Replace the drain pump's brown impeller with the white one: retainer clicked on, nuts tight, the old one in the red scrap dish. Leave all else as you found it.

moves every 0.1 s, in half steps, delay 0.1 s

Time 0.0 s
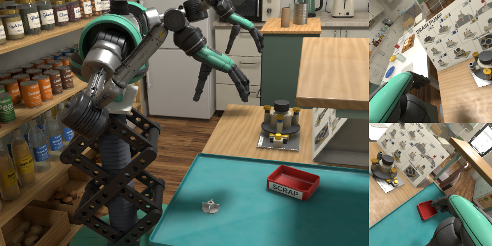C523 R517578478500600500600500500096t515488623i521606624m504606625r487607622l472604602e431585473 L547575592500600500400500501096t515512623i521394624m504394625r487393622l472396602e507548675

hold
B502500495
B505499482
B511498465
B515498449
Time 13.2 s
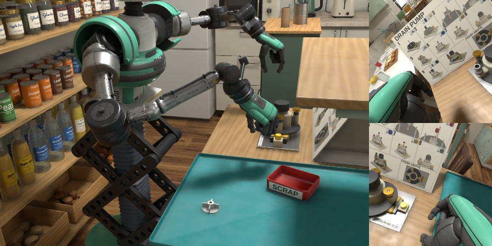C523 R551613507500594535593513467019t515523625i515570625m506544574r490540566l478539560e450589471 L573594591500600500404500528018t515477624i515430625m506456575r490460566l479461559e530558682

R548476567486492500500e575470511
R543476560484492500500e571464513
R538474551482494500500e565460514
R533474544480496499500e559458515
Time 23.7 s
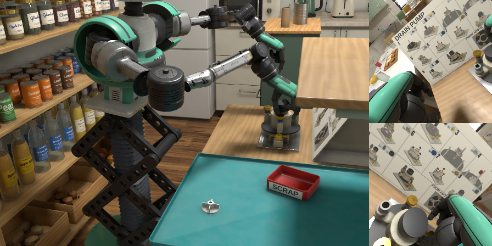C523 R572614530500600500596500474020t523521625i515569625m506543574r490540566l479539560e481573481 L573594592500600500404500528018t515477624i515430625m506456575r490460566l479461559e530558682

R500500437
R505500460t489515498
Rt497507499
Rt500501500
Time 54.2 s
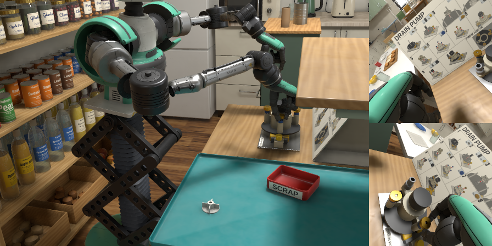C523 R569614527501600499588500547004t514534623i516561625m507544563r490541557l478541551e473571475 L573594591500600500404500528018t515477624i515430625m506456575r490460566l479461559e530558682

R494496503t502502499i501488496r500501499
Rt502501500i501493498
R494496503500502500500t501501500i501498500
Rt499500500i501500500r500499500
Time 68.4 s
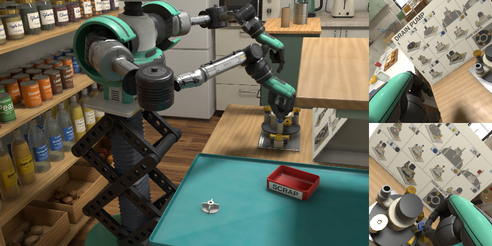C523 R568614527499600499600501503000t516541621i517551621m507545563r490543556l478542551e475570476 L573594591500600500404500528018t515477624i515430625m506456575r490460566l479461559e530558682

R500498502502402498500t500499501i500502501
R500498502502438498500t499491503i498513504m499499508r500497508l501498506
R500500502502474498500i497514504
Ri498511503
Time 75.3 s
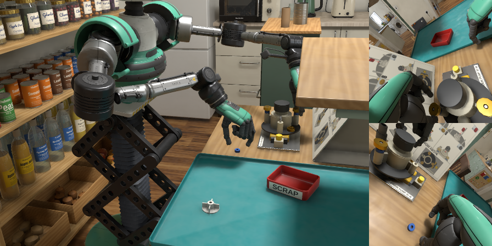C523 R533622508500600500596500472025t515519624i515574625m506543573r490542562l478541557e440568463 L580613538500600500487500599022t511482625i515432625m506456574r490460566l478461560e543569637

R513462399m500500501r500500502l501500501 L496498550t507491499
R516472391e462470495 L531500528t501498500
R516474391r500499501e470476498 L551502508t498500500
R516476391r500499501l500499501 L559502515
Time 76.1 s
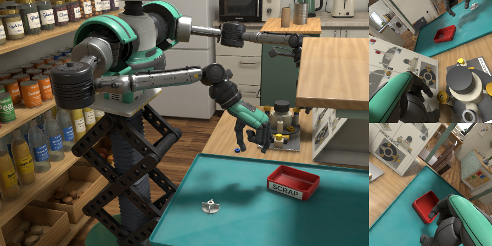C523 R538612471500600500596500473022t515521624i515573625m506543574r490540566l478540559e430562462 L589613538499600500487500599015t515475624i515432625m506457574r490460566l478461560e543569632

R499498494l501499501 L451498492e504496529
L445498491
L448498499t508498500
L461496535t511492500
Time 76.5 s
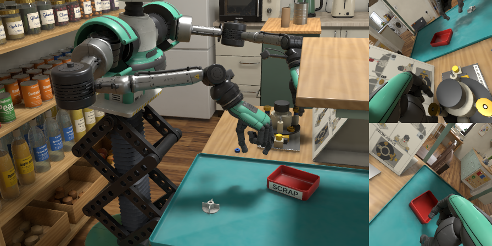C523 R539612471500600500596500472022t515521624i515573625m506543574r490540566l479539560e430562462 L580613538500600500487500599022t512481625i515432625m506457574r490460566l478461560e543569637

L494498550t507491499
L529500528t501498500
L549500508t498500500
L557500515
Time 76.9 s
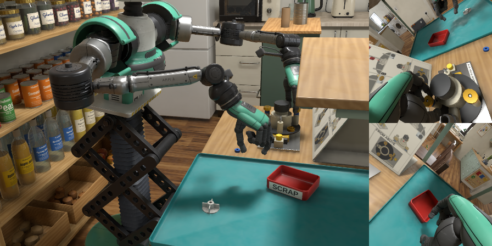C523 R538612470500600500596500472022t515521624i515573625m506543574r490540566l479539560e430562462 L583613543500600500488500599016t517474624i515428626m506456574r490460566l479461560e543569641

L550500502
L531500462i500505499
L501498444i500501500
L470498470e499494492
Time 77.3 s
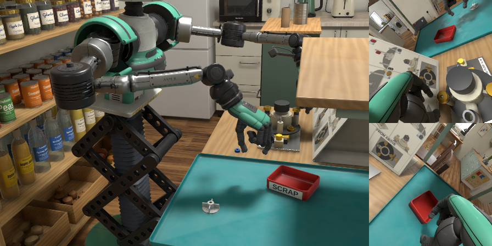C523 R538612471500600500596500472022t515521624i515573625m506543574r490540566l479539560e430562462 L590613538499600500487500599015t515474624i515432625m506457574r490460566l479461560e543569632

L451498492e502496529
L443498489e501498522
L448500499e501502526
L461498535t511492500
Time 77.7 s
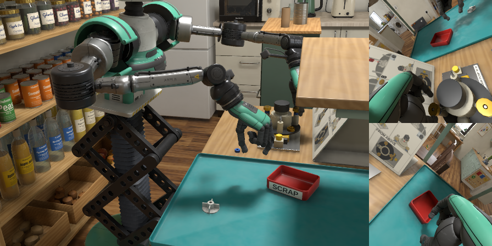C523 R539612471500600500596500472022t515521624i515573625m506543574r490540566l479539560e430562462 L580613538500600500487500599022t511481625i515432625m506457574r490460566l479461560e543568637

L494500550t508491499
L529500526t501498500
L549500508t498500500
L557500515
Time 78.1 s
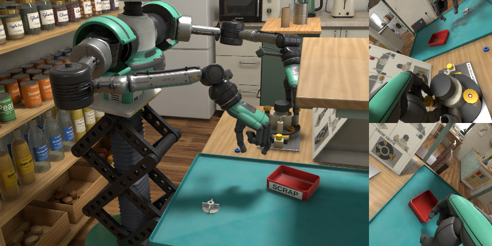C523 R538612470500600500596500472022t515521624i515573625m506543574r490540566l479539560e430562462 L583613543500600500488500599016t516474624i516428626m506456574r490460566l479461560e543569641

L546500522i499504499
L522500515i500505499
L505498505i500501500
hold
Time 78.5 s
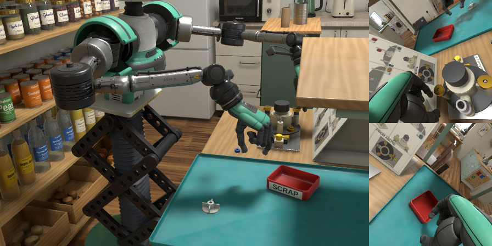C523 R538612471500600500596500472022t515521624i515573625m506543574r490540566l479539560e430562462 L589613546500600500487500599014t515474624i515432625m506457574r490460566l479461560e543569641

hold
hold
hold
R502500502
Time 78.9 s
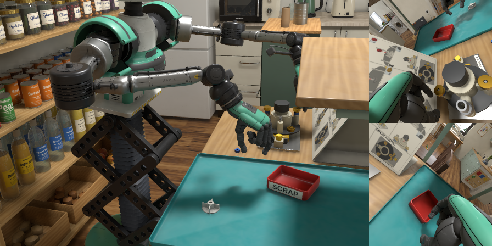C523 R538612470500600500596500472022t515521624i515573625m506543574r490540566l479539560e430562462 L589613546500600500487500599015t515474624i515432625m506457574r490460566l479461560e543569640

hold
hold
hold
L504500464
L504498436
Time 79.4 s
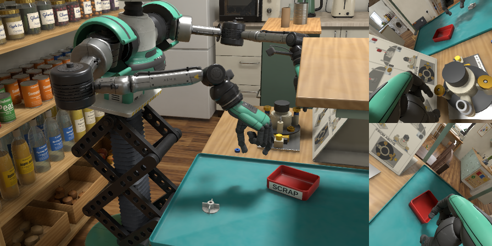C523 R538612471500600500596500472022t515521624i515573625m506543574r490540566l479539560e431562462 L589613546500600500487500599015t515474624i515432625m506457574r490460566l479461560e543569638

L480498449
L460498485e502496516
L448500495e502496529
L443498489t505501501
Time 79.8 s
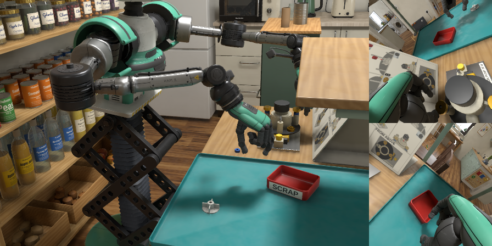C523 R539613470500600500596500472022t515521624i515573625m506543574r490540566l479539560e431562462 L586613538500600501487499599016t508475624i515432625m506457574r490460566l479461560e543568636

L452498514t510497501
L474498547t511491500
L513500542t504495499
L540500515t500499500
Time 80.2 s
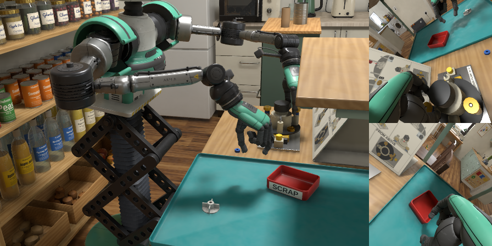C523 R538612470500600500596500472022t515521624i515573625m506543574r490540566l479539560e430562462 L578612543501600501487500599016t517475625i515431626m506457574r490460566l479461560e543569644

L553500509t498500500
L557500515
L540500483i500505499
L517498446
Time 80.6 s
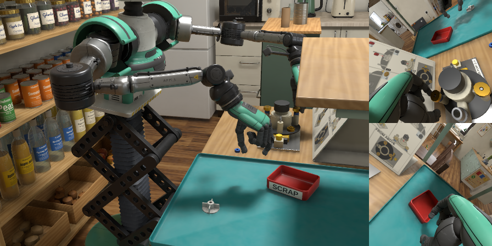C523 R538612470500600500596500472022t515521624i515573625m506543574r490540566l479539560e431562462 L589613545500600500487500599015t516474625i515431626m506457574r490460566l479461560e543569637

L484498454
L458500485e502494516
L446500495i499500500
L443498489
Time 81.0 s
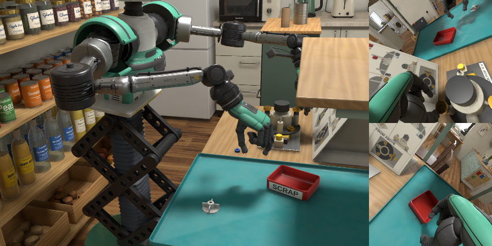C523 R539613470500600500596500472022t515521624i515573625m506543574r490540566l479539560e431562462 L586613538500600501487499599016t508476624i515432625m506457574r490460566l479461560e543568636

L454498516t510496500
L476498547t510491499
L513500542t503496499
L541500513t499499500
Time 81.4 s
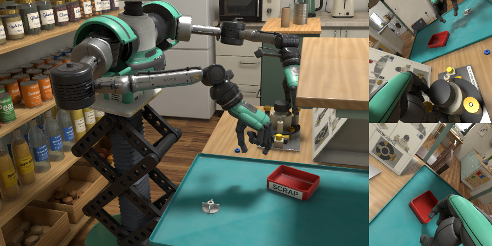C523 R538612470500600500596500472022t515521624i515573625m506543574r490540566l479539560e430562462 L579612543501600500487500599015t517475624i515432625m506457574r490460566l479461560e543569644

L555500509
L557500515
L538500485i500505499
L515498445i501502500
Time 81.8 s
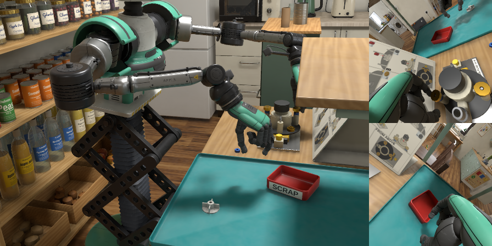C523 R538612470500600500596500472022t515521624i515573625m506543574r490540566l479539560e431562462 L589613545500600500487500599015t515474624i515431625m506457574r490460566l479461560e543569638

L484498452
L458498483e502494514
L448500495
L445498491t505500500i499500500
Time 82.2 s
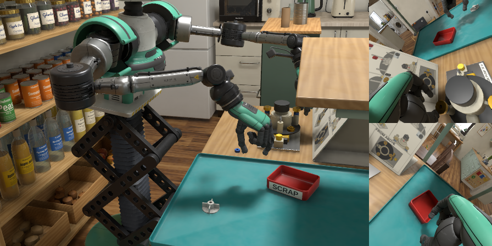C523 R539613470500600500596500472022t515521624i515573625m506543574r490540566l479539560e431562462 L586612538500600501487499599016t508476624i516432625m506457574r490460566l479461560e543568636

L454498516t510496500
L472498545t511491500
L511500540t504496500
L541500513t499499500
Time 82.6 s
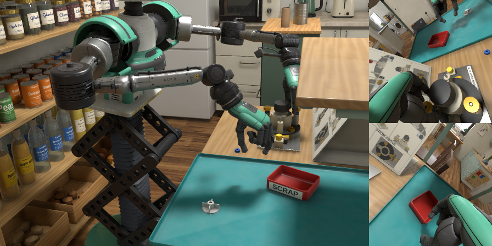C523 R538612470500600500596500472022t515521624i515573625m506543574r490540566l479539560e430562462 L578612543501600500487500599015t517474624i515432625m506457574r490460566l479461560e543569644

L555500509t498501500
L557500515t498501500i500503499
L538500485
L515498445
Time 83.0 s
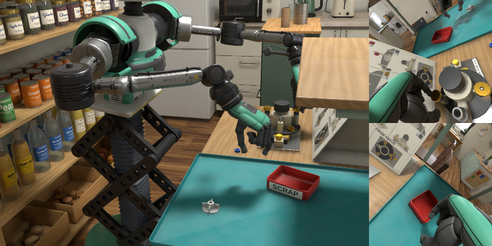C523 R538612470500600500596500472022t515521624i515573625m506543574r490540566l479539560e431562462 L589612545500600500487500599016t515475624i515431625m506457574r490460566l479461560e543569638

L484498452e498490466
L458498483
L448498495
L445498491
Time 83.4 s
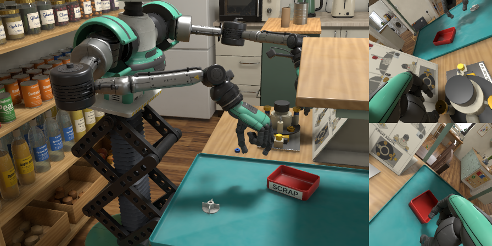C523 R539613470500600500596500472022t515521624i515573625m506543574r490540566l479539560e431562462 L586612538500600501487499599017t508477624i515432625m506457574r490460566l479461560e543568636

L454498516t510495500
L474498547t510490499
L513498542t503495499
L541500513t499499500
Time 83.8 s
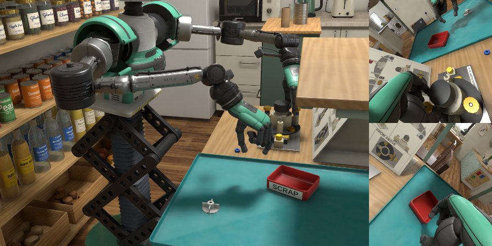C523 R538612470500600500596500472022t515521624i515573625m506543574r490540566l479539560e430562462 L579612543501600500487500599015t517474624i515432625m506457574r490460566l479461560e543568644

L556502507t498501500
L556502521
L533500522
L511498509
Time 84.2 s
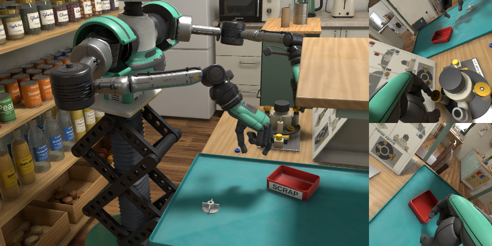C523 R538613470500600500596500472022t515521624i515573625m506543574r490540566l479539560e431562462 L589612546500600500487500599015t516475624i515431625m506457574r490460566l479461560e543569641

L500498502
hold
L501500494
L505500462
